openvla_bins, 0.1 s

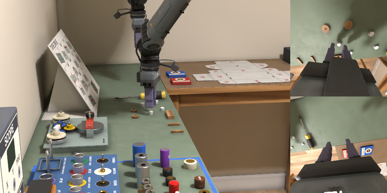R -29 -219 2042, 2 96 27, -9 -27 96, 46. L 20 24 1695, 2 96 27, 26 -26 93, 27. Base. Camera 526, -2 -96 -27

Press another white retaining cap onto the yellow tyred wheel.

128 128 128 128 128 128 124 128 133 130 128 128 128 73 128 128 128
